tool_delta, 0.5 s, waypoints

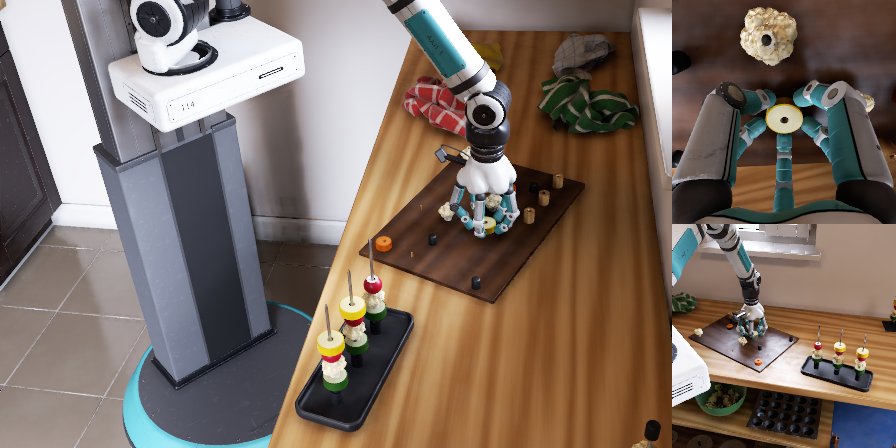R 204 950 1271, 0 100 0, 100 0 -6, 40, tips 0 -28 147, 28 -9 147, 16 23 147, -17 23 147, -28 -9 146. Base. Camera 1797, -5 59 81, 100 8 0

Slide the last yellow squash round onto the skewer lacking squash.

R500500501500500500481t500504499i494502500m498496500r503496500l503501501 B500500500
